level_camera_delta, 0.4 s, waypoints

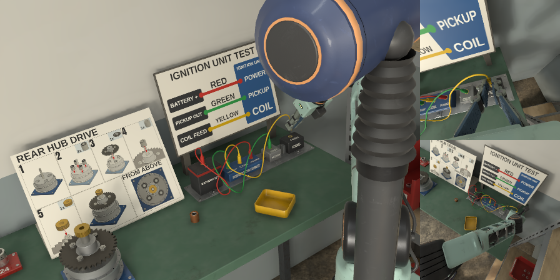R 193 757 1404, -34 77 54, 85 0 53, 11. Base. Camera 861, -6 49 87, 99 12 0

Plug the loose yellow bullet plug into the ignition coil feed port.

R500512499499500500489 B500500500
